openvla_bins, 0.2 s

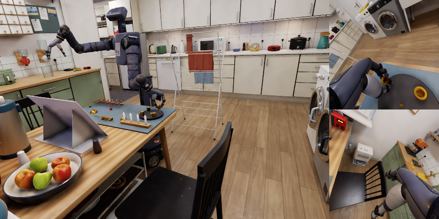R -865 -430 1539, 7 93 36, -84 25 -48, 96, tips 15 -12 123, 21 106 124, 4 106 125, -13 107 122, -28 104 102. L -39 -27 1345, 7 93 35, -94 18 -28, 18, tips 15 -30 124, 24 -63 126, 6 -63 125, -10 -42 56, -22 -41 51. Base. Camera 1270, -7 -93 -35

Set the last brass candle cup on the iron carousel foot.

128 128 128 128 128 128 255 128 128 128 128 128 128 128 128 128 128 128 128 128 128 128 128 133 130 125 128 128 9 128 128 128 128 128 128 128 128 128 128 128 128 128 128 128 128 128 128
